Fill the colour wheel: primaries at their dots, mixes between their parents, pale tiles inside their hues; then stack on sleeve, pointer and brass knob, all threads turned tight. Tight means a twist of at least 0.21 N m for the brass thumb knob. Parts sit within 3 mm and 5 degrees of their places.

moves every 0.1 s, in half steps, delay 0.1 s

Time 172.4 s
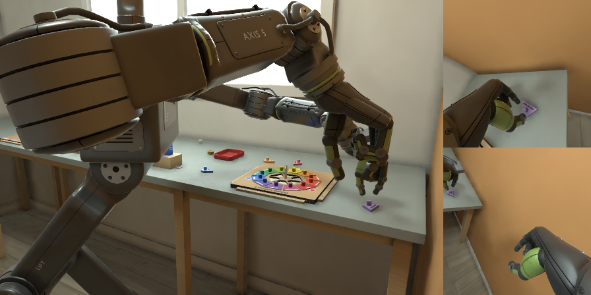C514 R548540368500600500600500499013t515527624i515567625m507544574r490540566l478539560e470505315 L600582460500600500402500481013t515473624i516434626m506456574r490460566l478461559e529530518

L502514503502500499500
L502522503
L499524503
L498522504
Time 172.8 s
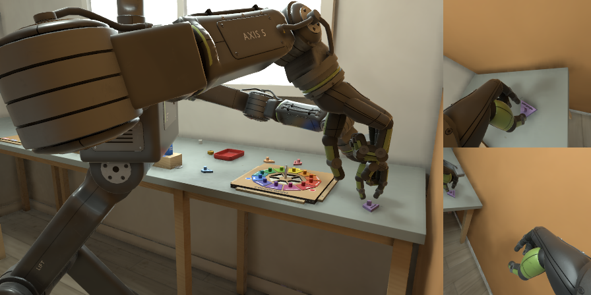C514 R548540368500600500600500499013t515527624i515567625m507544574r490540566l478539560e470505315 L600586460500600501402500481013t515473624i516434626m506456574r490460566l478461559e529532517

L499514503t500495500i500506500
L499508503
L498504501t499495500i500507500
Lt500495500i501507500
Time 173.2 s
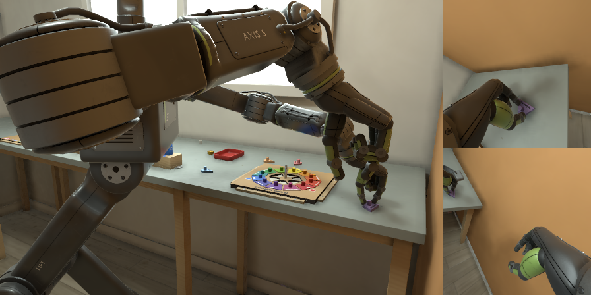C514 R548540368500600500600500499013t515527624i515567625m507544574r490540566l478539560e470505315 L600589460500600500402500481006t515469624i516439626m506456575r490460566l478461559e529534517

Lt500495500i501507500
Lt500497500i501508499
Lt500496499i500506498m500500499
Lt501491497i502510496m501500497r500500497l501499498
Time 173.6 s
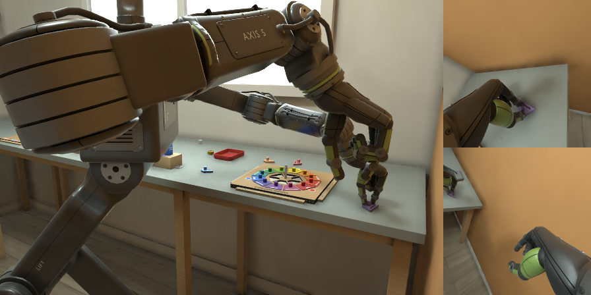C514 R548540368500600500600500499013t515527624i515567625m507544574r490540566l478539560e470505315 L600589460500600500402500481002t515467625i516444627m506456575r490460566l478461559e529534517

Lt501490496i502509496l501499497
L498494504499502498500m500500497r500500497
L492470507499506498500t501491497m500500497r500500497l501500498
L481440516499512498500m500500497r500500497l500500498
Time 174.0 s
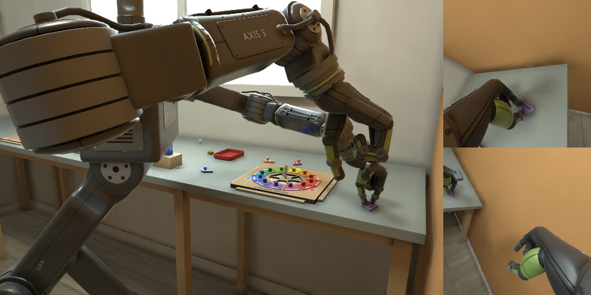C514 R548540368500600500600500499013t515527624i515567625m507544574r490540566l478539560e470505315 L600589461501600500402501482001t515466624i517444626m506456571r490460563l479460556e528534517

L459410536497528499500e488458582
L434398561496546498500m500500497r500500497l500499498e468450622
L413410580495564499500
L397432589492574498500m500500497r500499497l500499498
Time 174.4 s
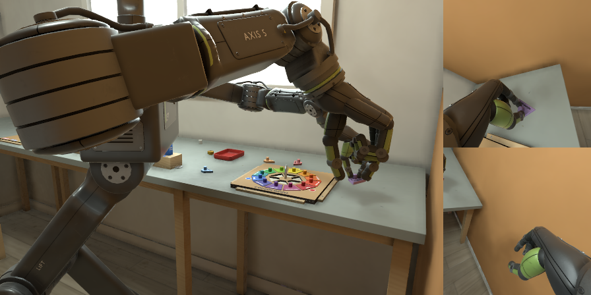C514 R548540368500600500600500499013t515527624i515567625m507544574r490540566l478539560e470505315 L590570469502600498400502507001t515466624i517444626m506456567r490460559l479460554e525526534

L393462594492578498500
L394486591493578500500m500500497l500499498
L399496588492576502500r499499499
L405502582492572502500
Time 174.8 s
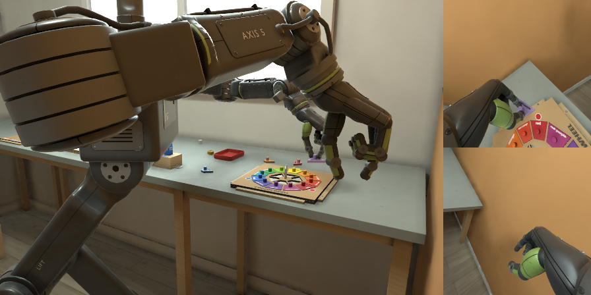C514 R548540368500600500600500499013t515527624i515567625m507544574r490540566l478539560e469505315 L567564489500600493420504560001t515466624i517444626m507456564r490459557l478459551e503521564

L420516569494562501500
L437534554494548501500i501509497m500499499r500498499
L460558538495532503500
L477574523497520502500
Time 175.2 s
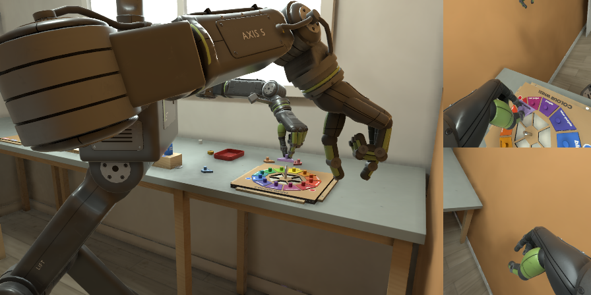C514 R548540368500600500600500499013t515527624i515567625m507544574r490540566l478539560e470505315 L551569502496599489450507586001t515466624i516444626m507455563r490457556l478458551e485519574

L486568511
L493550504500504500500
L498530501
L500514500
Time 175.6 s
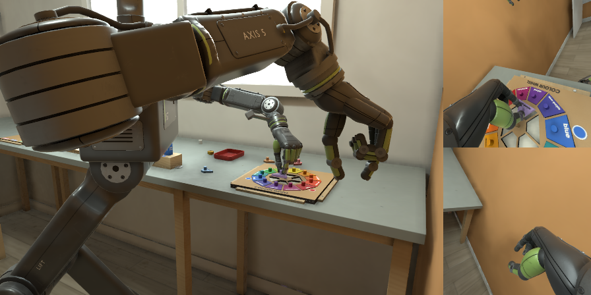C514 R548540368500600500600500499013t515527624i515567625m507544574r490540566l478539560e470505315 L549583505494599489457507590002t515466624i516444626m507455563r490457556l478458551e483523575

hold
L497500499
L497498499
hold
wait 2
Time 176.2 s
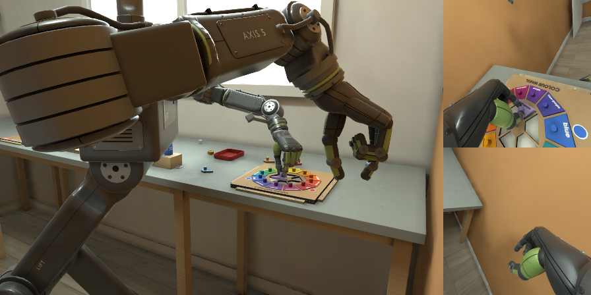C514 R548540368500600500600500499013t515527624i515567625m507544574r490540566l478539560e470505315 L549584504494599489456507590002t515466624i516444626m507455563r490457556l478458551e484524574

L499498498
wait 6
L498502501499498503500
L501508502500496504500
L501510502499496503500
